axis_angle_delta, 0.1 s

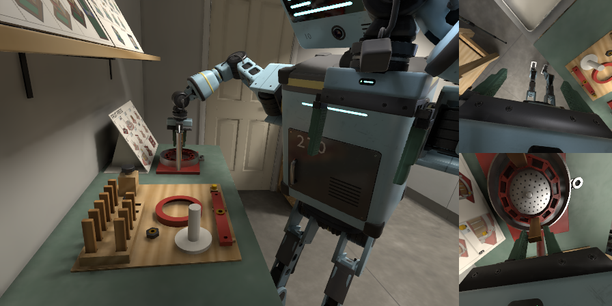R 156 -672 129, 0 -1 -100, -81 58 -1, 32. L 402 159 383, 0 0 -100, 0 -100 0, 110. Base. Camera 760 266 494, -67 -66 -34, -72 69 8

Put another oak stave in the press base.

right position: 0.0 0.0 -0.1; rotation: 0.61 -0.48 0.63 0.1; gripper: 3.4
left position: 0.0 0.0 0.0
